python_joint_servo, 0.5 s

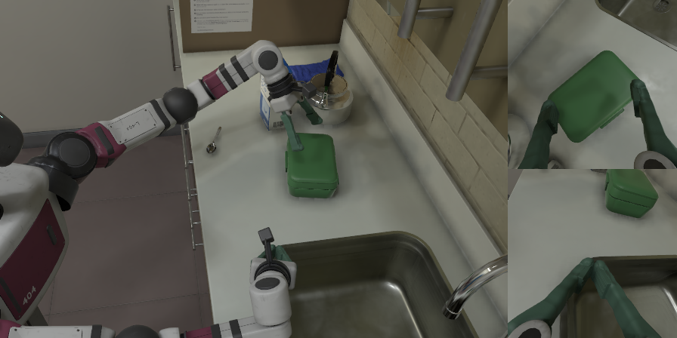R joints 71 -8 29 -117 75 -75, 530 191 32, -6 85 -53, 100 7 0, 0. L joints 55 69 47 -112 94 -38, 553 482 137, 54 -16 -82, -29 -96 -1, 100. Torso joints 636. Camera 574 -418 875, -12 71 -70, 98 19 3
right.servo_j([1.234, -0.141, 0.503, -2.041, 1.310, -1.312])
right.gripper.move(0.000)
left.servo_j([0.962, 1.210, 0.828, -1.947, 1.638, -0.663])
left.gripper.move(0.100)
torso.move(0.636)

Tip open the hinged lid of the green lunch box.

right.servo_j([1.234, -0.141, 0.503, -2.041, 1.311, -1.314])
left.servo_j([0.977, 1.147, 0.768, -2.070, 1.545, -0.565])
